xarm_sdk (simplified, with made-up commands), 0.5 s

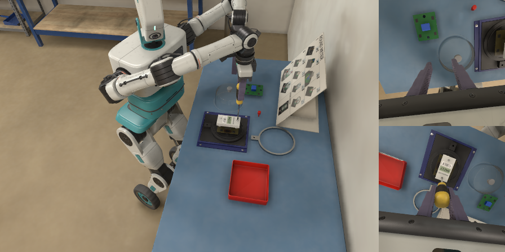R 465 57 241, 0 0 -100, -59 81 0, 29. L 321 270 179, 0 0 -100, 41 -91 0, 50. Base. Camera 852 -764 1057, -42 52 -75, 81 59 -5
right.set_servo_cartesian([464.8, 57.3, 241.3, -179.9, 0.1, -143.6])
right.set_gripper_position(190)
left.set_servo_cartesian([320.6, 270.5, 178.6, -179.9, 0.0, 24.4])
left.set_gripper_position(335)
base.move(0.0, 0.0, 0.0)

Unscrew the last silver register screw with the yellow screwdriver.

right.set_servo_cartesian([464.3, 57.3, 241.4, -180.1, -0.2, -208.5])
right.set_gripper_position(0)
left.set_servo_cartesian([320.5, 270.6, 178.3, -179.9, 0.0, 24.4])
